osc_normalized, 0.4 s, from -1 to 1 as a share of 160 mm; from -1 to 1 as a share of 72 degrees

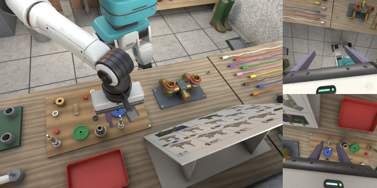R 554 -357 915, 0 0 -100, -28 -96 0, 55. L 341 228 1179, 0 0 -100, 0 -100 0, 128. Base. Camera 771 -459 1429, -43 36 -83, 57 82 6

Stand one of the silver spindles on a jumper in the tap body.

[-0.001, -0.002, -0.037, 0.000, 0.000, 0.000, 0.77, 0.000, 0.000, 0.000, 0.000, 0.000, 0.000, -1.00, 0.000, 0.000, 0.000]
